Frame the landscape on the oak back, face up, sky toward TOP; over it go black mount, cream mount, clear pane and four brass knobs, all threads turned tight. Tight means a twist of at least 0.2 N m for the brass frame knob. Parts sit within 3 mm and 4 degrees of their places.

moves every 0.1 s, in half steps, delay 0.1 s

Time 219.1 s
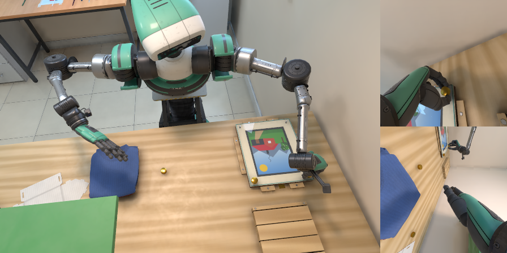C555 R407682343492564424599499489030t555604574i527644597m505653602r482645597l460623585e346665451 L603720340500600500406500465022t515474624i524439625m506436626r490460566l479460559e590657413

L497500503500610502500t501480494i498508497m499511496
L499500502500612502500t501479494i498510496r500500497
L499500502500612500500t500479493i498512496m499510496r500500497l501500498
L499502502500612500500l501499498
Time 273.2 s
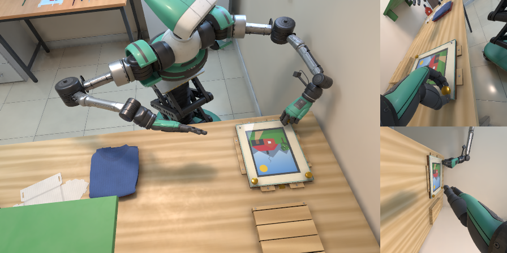C555 R480682353533564431591499542030t555604574i527644597m505653602r482645597l460623585e372665413 L597719405500600499583500555016t515471624i524438625m506441625r490457556l478458551e600666497

Lt500490498i499505499m500504499
L500506502502498500500t501500500i500500501m500501500
L501504504502472500500t500501500i500499500m500499500
L501502506502428500500t500501500i500498500m500498500e507484564
L499496506500400500500t500502499i500498499m500498499
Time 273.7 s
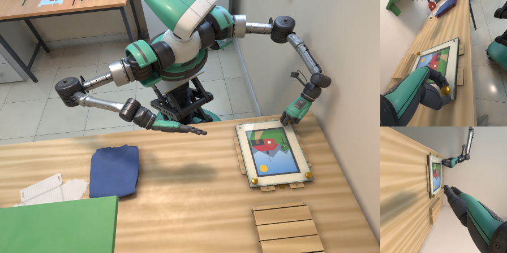C555 R480682353533564431591499542030t555604574i527644597m505653602r482645597l460623585e372665414 L597720405501600500575499566020t514473624i524437625m507439626r490457556l478458551e600666499

L499494506498400500500t500502500i500497500m500498500
L499494502498406500500t500503500i500496500m500498499
L500496500498408500500i500497500
L500498498498410500500e498480511
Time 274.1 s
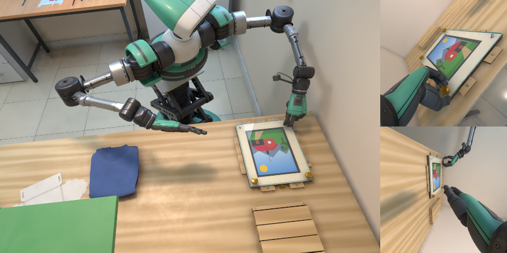C555 R480682353533564431591499542030t555604574i527644597m505653602r482645597l460623585e372665414 L597719406501600501515499599027t514475624i524433625m507434626r490457556l478458551e601662513

L498498499500410500500i500501500m500501500
L498498499500404500500
L500496498500396498500
L501498498500388498500
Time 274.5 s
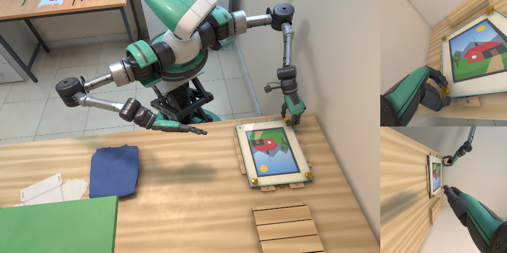C555 R480682353533564431591499542030t555604574i527644597m505653602r482645597l460623585e372665413 L596719406499600500450499587027t514476624i524433625m507434625r490457556l478458551e601659512

L501498498500382498500
L501498498501380498500e484492393
L500498498501380498500
L500500498501380498500m500498500r500501501l500501501e467502391
